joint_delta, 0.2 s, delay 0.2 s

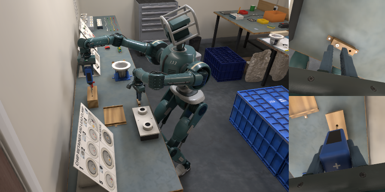R joints 112 31 -100 57 -75 101 -43, 580 -260 257, 0 0 -100, 93 -36 1, 42. L joints 102 -1 -106 107 -82 72 100, 302 -74 58, -1 0 -100, -8 -100 0, 16. Torso joints 326. Base. Camera 950 1037 971, -44 -70 -57, -85 53 0

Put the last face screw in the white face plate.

R500500500500500500500490 L486494484497482487505500
